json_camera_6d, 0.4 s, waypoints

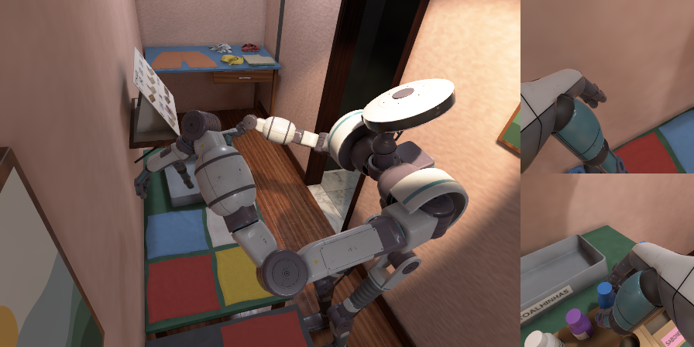R -235 -117 1786, -32 95 3, -88 -31 37, 24, tips 22 34 153, 30 77 155, 6 80 155. L -294 44 984, -7 78 62, 96 -12 26, 119, tips 22 14 152, 30 -130 154, 6 -130 154. Base. Camera 1110, 7 -78 -62
{"right": {"position": [-0.235, -0.117, 1.786], "rotation": [-0.357, -0.089, -0.930, -0.879, -0.306, 0.367], "gripper": 0.024, "thumb": [0.022, 0.034, 0.153], "index": [0.030, 0.077, 0.155], "middle": [0.006, 0.080, 0.155]}, "left": {"position": [-0.294, 0.044, 0.984], "rotation": [-0.280, -0.615, 0.737, 0.957, -0.123, 0.261], "gripper": 0.119, "thumb": [0.022, 0.014, 0.152], "index": [0.030, -0.130, 0.154], "middle": [0.006, -0.130, 0.154]}, "base": [0.000, 0.000, 0.000]}

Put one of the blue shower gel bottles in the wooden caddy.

{"right": {"position": [-0.236, -0.105, 1.795], "rotation": [-0.357, -0.089, -0.930, -0.878, -0.306, 0.367], "gripper": 0.009, "thumb": [0.024, 0.048, 0.150], "index": [0.030, 0.068, 0.152], "middle": [0.006, 0.075, 0.153]}, "left": {"position": [-0.294, 0.043, 0.984], "rotation": [-0.280, -0.615, 0.737, 0.957, -0.123, 0.261], "gripper": 0.119, "thumb": [0.022, 0.014, 0.152], "index": [0.030, -0.130, 0.154], "middle": [0.006, -0.130, 0.154]}, "base": [0.000, 0.000, 0.000]}
